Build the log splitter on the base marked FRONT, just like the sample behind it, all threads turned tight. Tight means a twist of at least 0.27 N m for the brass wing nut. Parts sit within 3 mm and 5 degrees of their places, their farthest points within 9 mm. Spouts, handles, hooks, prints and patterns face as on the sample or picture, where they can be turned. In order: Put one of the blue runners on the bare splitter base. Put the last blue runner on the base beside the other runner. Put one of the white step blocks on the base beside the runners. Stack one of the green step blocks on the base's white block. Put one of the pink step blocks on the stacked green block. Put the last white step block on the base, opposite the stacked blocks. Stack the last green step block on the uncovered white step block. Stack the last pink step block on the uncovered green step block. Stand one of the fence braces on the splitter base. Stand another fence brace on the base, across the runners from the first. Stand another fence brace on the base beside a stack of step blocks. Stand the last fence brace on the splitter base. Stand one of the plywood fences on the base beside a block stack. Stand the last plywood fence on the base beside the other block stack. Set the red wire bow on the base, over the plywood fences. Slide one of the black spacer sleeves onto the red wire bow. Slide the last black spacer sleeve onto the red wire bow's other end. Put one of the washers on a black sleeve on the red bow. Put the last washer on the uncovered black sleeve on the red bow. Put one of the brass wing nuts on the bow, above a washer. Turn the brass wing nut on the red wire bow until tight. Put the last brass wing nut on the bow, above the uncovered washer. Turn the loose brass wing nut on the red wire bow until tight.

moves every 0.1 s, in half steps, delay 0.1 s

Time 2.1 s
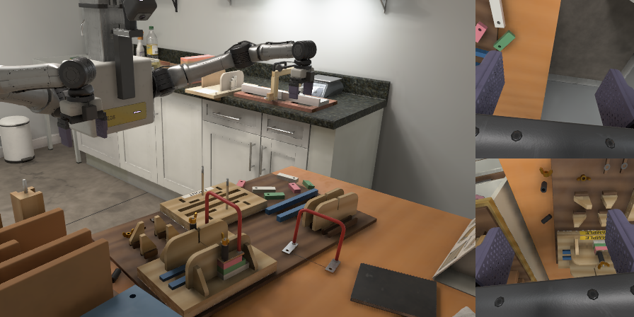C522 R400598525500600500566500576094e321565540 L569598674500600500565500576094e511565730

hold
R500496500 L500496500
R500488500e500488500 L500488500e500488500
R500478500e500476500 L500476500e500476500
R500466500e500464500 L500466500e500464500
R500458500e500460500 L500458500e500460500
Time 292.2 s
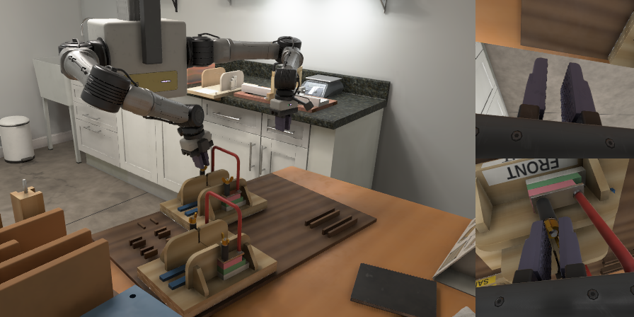C522 R476638583522597510583476551012e418564519 L546617622500600500424500434018e557557702

R501500501526606510500
R500500500524606509500e480546498
R500500500523606511500
R500502500524606512500
R500502500524608512500
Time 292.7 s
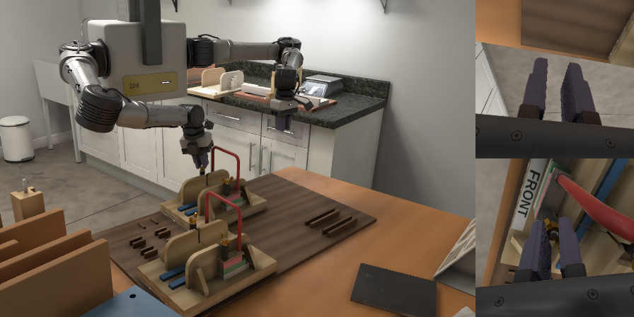C522 R476638583522597510588485455012e412576518 L546617622500600500424500434018e557556702

R500502500524608512500e483544503
R499502501524606512500
R499500501524606509500
R499500501523606511500
R500502503524606512500
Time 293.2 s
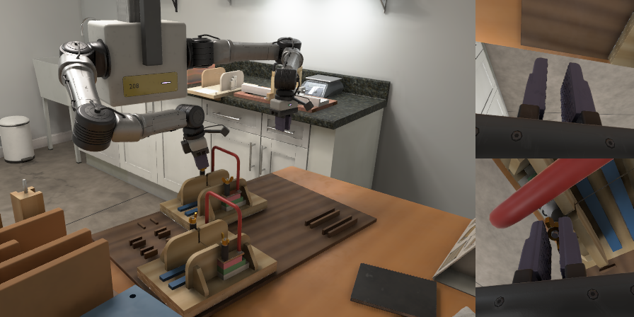C522 R476638582522597510510508401012e408589520 L546617622500600500424500434018e557557702

R501502501526606510500e486544515
R501500501524606509500
R500500500523606511500
R500500503524608512500
R500500503524608512500
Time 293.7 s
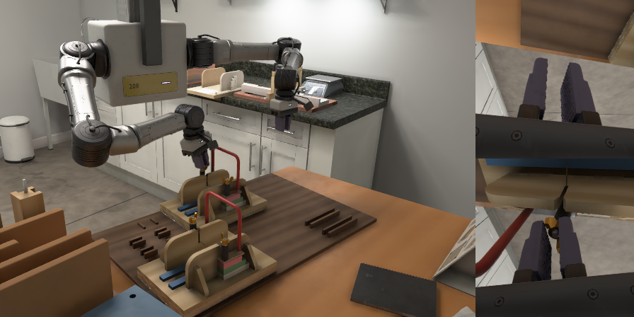C522 R476639582522597510423523441012e404602525 L546617622500600500424500434018e557557702

R501500501524606512500
R501500501523598511500e490542526
R501500501514564505500
hold
hold
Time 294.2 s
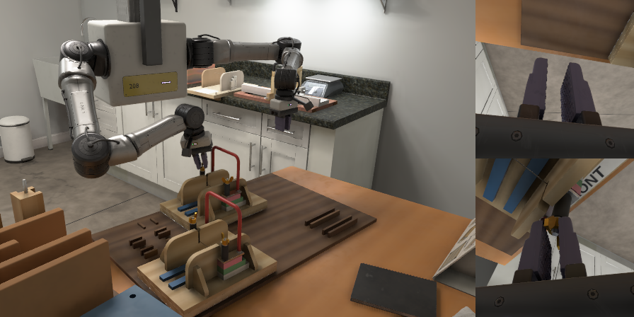C522 R476639583522597511403521506012e401611530 L546617622500600500424500434018e557556702

hold
R500488500493470496500
R500476500486438495500
R500480497480410492500
R501492499477394489500
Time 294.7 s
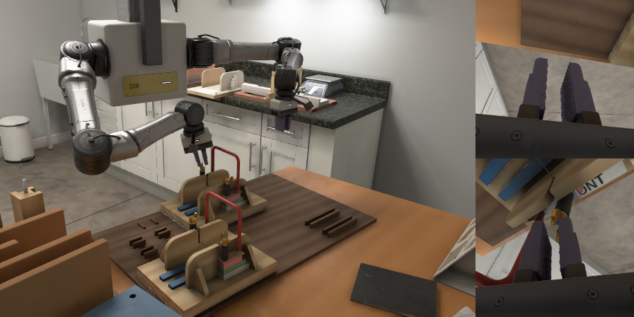C522 R476635583521597510409524465012e404605527 L546617622500600500424500434018e557556702

R500500500474388487500
R500500500474386487500e513444474
R500500500476386488500
R500498497474386490500
R500500500474386487500
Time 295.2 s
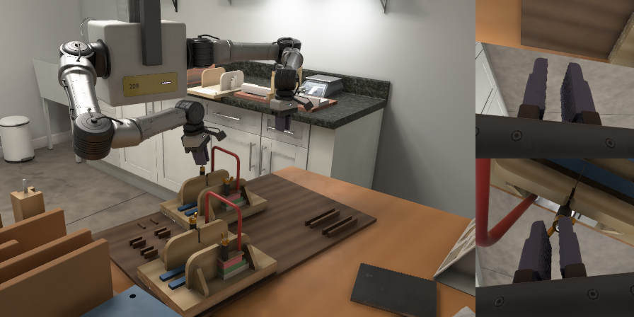C522 R476635583522597510489513401012e407591521 L546617622500600500424500434018e557557702

R500500500476386488500
R500500500474386490500e517446488
R500498500474386487500
R500498500474386487500
R500500500474386490500
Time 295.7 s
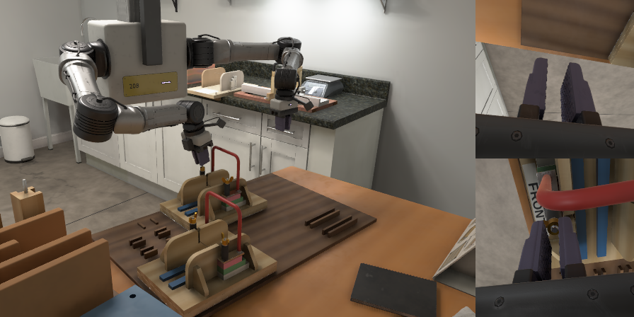C522 R476635583522597510580488442012e411578518 L546617622500600500424500434018e557556702

R500500500474386490500e520446496
R500502500477394489500
R500512500484428491500
R500522500493464496500
R500520500
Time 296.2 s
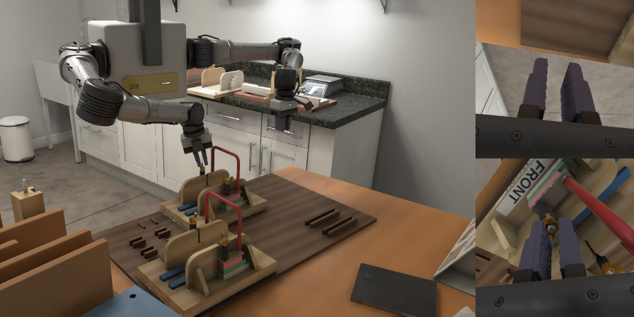C522 R476638583522597511596477516012e415570518 L546617622500600500424500434018e557557702

hold
R500500500500500500500
hold
R499500501501508501500
R500500500510546504500
R500500500520588508500
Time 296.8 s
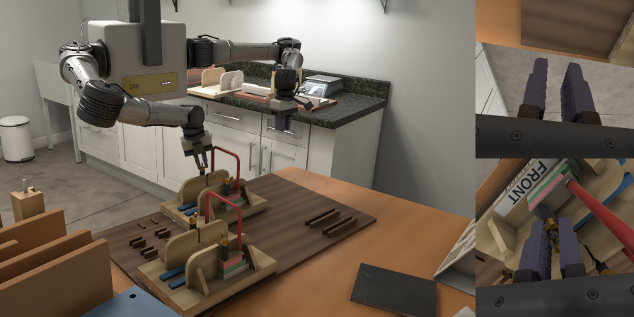C522 R476639583522597510597477511012e414572518 L546617622500600500424500434018e557557702

R500500500524610512500e482546502
R500500500526614513500
R500502500527614512500
R500502500527616512500
R499502501526616513500e485548510
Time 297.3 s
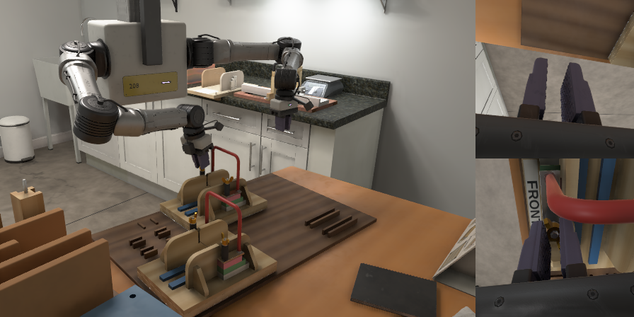C522 R476638582522597511561495421014e409586519 L546617622500600500424500434018e557556702

R499504501524610512500
R500500500493468496500
hold
hold
hold
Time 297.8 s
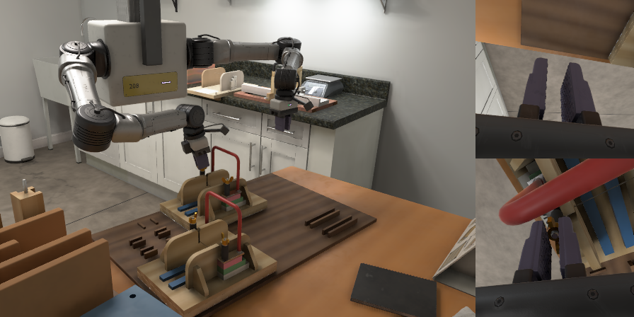C522 R476638582522597510547499412012e409586519 L546617622500600500424500434018e557556702

hold
R499500501506520503500
R496502502510536504500
R496502502507528504500
hold
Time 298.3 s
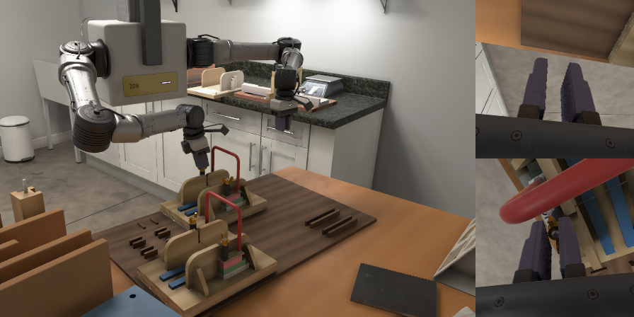C522 R476639583522597511533504406012e407589520 L546617622500600500424500434018e557556702

R500500500500502500500
hold
hold
R501500501504520501500
R501500501507536504500
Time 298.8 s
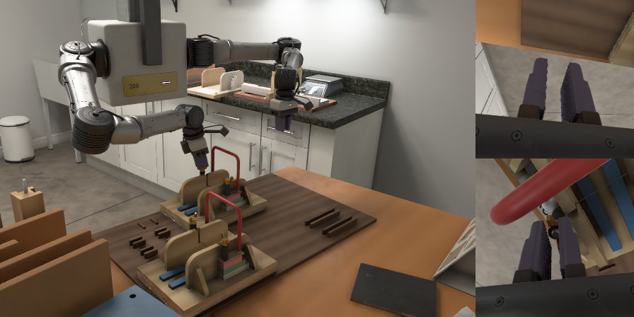C522 R476639582522597511525505403012e407589520 L546617622500600500424500434018e557556702

R500500503507528504500
hold
hold
R499500501500504500509
hold
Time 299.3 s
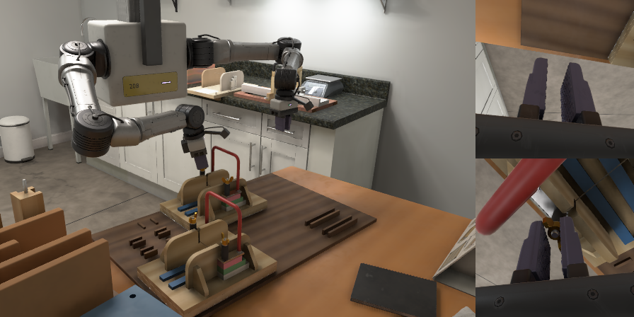C522 R476638582522597510514507401014e407591521 L546617622500600500424500434018e557556702

hold
hold
hold
hold
R500500500
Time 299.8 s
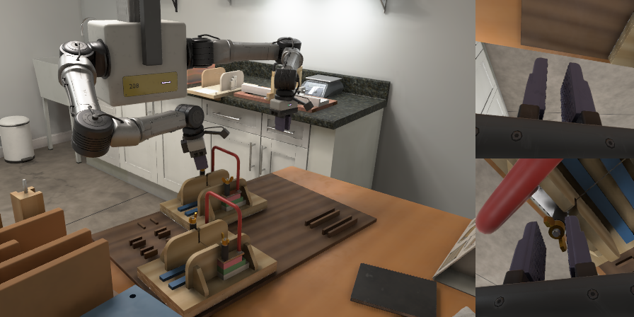C522 R476638583522597510513508401023e407591521 L546617622500600500424500434018e557556702

hold
hold
R499478499
R494456492501500501540
R472442468499500504540
R450440445496498507540
